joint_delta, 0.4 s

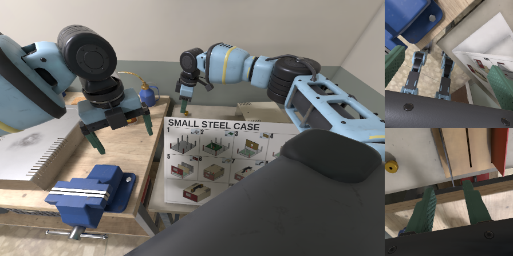R joints 103 39 -93 67 96 -76 152, 613 -289 151, 11 16 -98, -82 57 0, 36. L joints 110 7 -81 88 96 -100 82, 431 -31 267, 0 0 -100, 0 -100 0, 110. Torso joints 489. Base. Camera 121 -42 565, 61 -36 -70, -51 -86 0

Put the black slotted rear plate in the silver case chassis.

R490501500500495509497500 B500500500
